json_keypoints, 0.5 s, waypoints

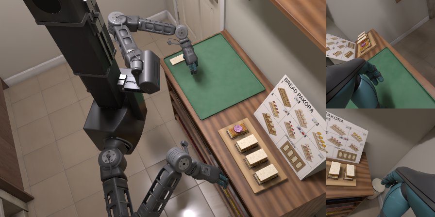R 451 -252 1134, 0 0 -100, 100 0 0, 96, tips 15 -12 123, 21 106 124, 4 106 125, -13 107 122. L 231 476 900, 0 0 -100, -59 81 -1, 59, tips 15 -10 125, 24 -84 125, 6 -84 125, -10 -40 66. Base. Camera 541 -691 2404, -23 49 -84, 97 21 -14
{"right": {"points": [451.2, -251.6, 1254.4, 393.3, -251.5, 1134.4, 509.3, -251.5, 1134.4], "thumb": [14.9, -12.0, 123.1], "index": [21.1, 105.7, 124.2], "middle": [3.9, 106.3, 125.3], "ring": [-12.5, 106.7, 121.6]}, "left": {"points": [230.6, 476.8, 1020.0, 207.7, 508.3, 899.8, 254.3, 444.3, 900.2], "thumb": [15.2, -10.1, 124.6], "index": [23.6, -84.2, 125.4], "middle": [6.4, -84.4, 125.2], "ring": [-9.9, -40.3, 66.5]}, "base": [0.0, 0.0, 0.000]}

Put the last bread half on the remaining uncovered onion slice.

{"right": {"points": [451.3, -251.5, 1254.4, 393.3, -251.5, 1134.4, 509.3, -251.5, 1134.4]}, "left": {"points": [125.7, 600.1, 970.2, 102.4, 631.9, 850.2, 149.8, 568.2, 850.3], "thumb": [15.4, -9.9, 124.6], "index": [23.6, -83.9, 124.7], "middle": [6.2, -84.1, 124.8], "ring": [-9.9, -39.6, 65.9]}}
